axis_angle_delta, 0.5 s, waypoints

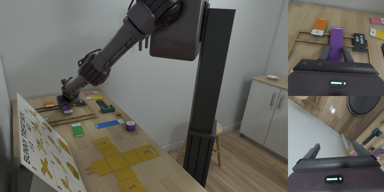R 364 -496 1143, 0 0 -100, 0 100 0, 110. L 651 -24 848, 58 -46 -67, -62 -79 0, 44. Base. Camera -119 870 1379, 30 -88 -38, -94 -34 5

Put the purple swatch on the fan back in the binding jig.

right position: 0.0 0.1 0.0; rotation: -0.71 -0.70 0.00 0.1
left position: -6.7 -2.8 3.9; rotation: 0.61 0.76 -0.22 2.6; gripper: 3.3
base: 0.0 0.0 0.0
